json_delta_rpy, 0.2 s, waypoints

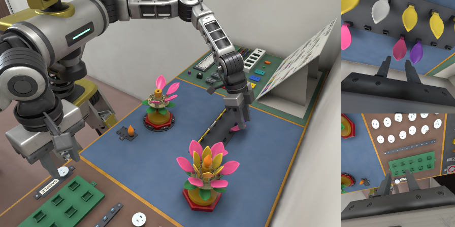R 300 -330 237, 0 0 -100, -21 -98 0, 38. L 612 121 78, 39 -9 -91, 22 98 0, 39. Base. Camera 607 -522 633, -28 69 -66, 92 39 1

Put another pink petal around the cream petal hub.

{"right": {"position": {"x": 0.2, "y": -0.7, "z": 0.1}, "rotation": {"roll": -0.2, "pitch": 0.1, "yaw": 0.0}}, "left": {"position": {"x": 0.0, "y": -0.1, "z": -16.1}}}
